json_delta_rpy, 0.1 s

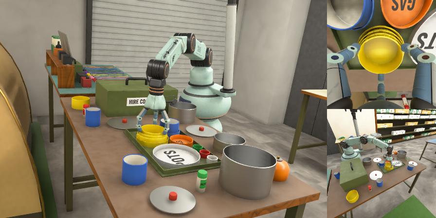R 483 481 67, 0 1 -100, 50 86 0, 102, tips 0 -61 147, 50 28 147, -51 28 147. Base. Camera 965 1519 490, -43 -86 -28, -90 42 9

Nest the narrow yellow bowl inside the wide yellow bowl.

{"arm": {"position": {"x": 0.0, "y": 0.0, "z": 0.6}, "grip": 0.62, "thumb": {"thumb_x": 0.0, "thumb_y": -7.6, "thumb_z": 0.2}, "index": {"index_x": 13.5, "index_y": 5.3, "index_z": 1.0}, "middle": {"middle_x": -14.7, "middle_y": 4.5, "middle_z": 1.0}}}
